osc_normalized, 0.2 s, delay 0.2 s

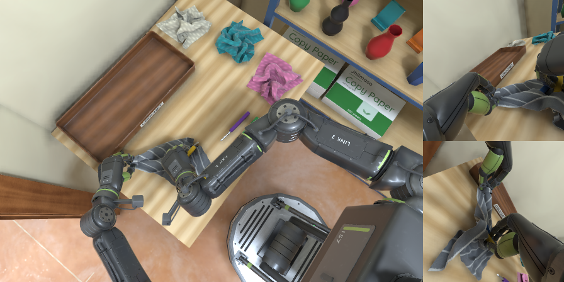R 538 17 64, 4 -38 -92, 99 -8 7, 8, tips 15 37 123, 21 60 125, 4 59 124, -13 55 121, -27 56 109. L 653 113 66, 0 -40 -92, -77 59 -26, 0, tips 16 -44 122, 21 -57 125, 4 -54 124, -12 -52 122, -27 -54 109. Base. Camera 375 97 933, 14 -21 -97, -81 -59 1

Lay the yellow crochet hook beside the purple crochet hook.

[-0.005, -0.027, 0.005, 0.037, -0.004, -0.069, 1.00, 0.000, 0.000, 0.000, 0.000, 0.000, 0.000, 0.000, 0.000, 0.000, 0.000, 0.000, 0.000, 0.000, 0.000, 0.000, -0.004, 0.012, 0.003, 0.000, 0.000, 0.000, 1.00, 0.000, 0.000, 0.000, 0.000, 0.000, 0.000, 0.000, 0.000, 0.000, 0.000, 0.000, 0.000, 0.000, 0.000, 0.000, 0.000, 0.000, 0.000]
